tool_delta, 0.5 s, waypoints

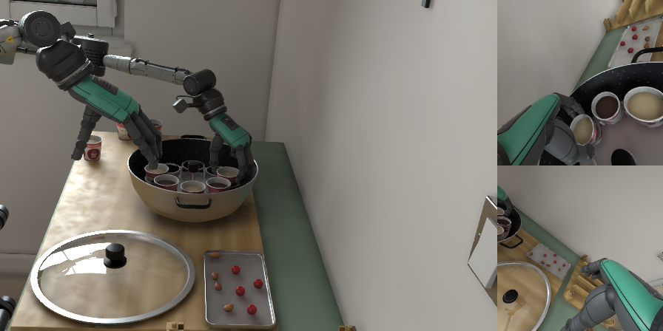R -171 422 912, 0 100 0, 100 0 9, 96, tips 15 -12 123, 21 106 124, 4 106 125, -13 107 122, -28 104 102. L 12 646 1346, 0 100 0, -86 0 50, 53, tips 15 -11 125, 24 -79 126, 6 -79 126, -10 -41 61, -22 -41 55. Base. Camera 744, 4 42 91, 100 -9 0

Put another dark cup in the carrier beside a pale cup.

R500500500t500500500 L499500495499501500510t500503500i500494500m500494500r500500504l501501504 B500500500
